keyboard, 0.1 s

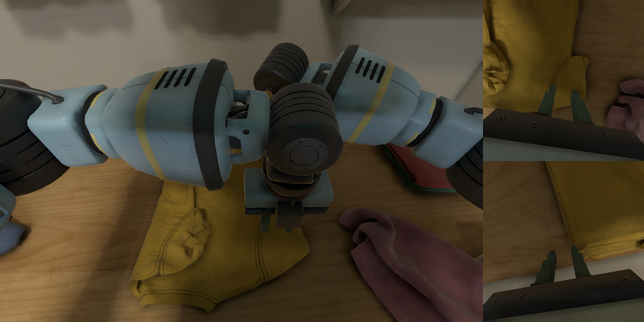R 64 354 426, 0 94 35, -100 0 0, 29. L 60 347 198, 0 100 7, 100 0 1, 29. Base. Head 0 45. Camera 404, 0 71 71, 100 0 0

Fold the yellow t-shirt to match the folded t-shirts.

R> a9 f3 w3 k1 L> d9 f3 s1 z3
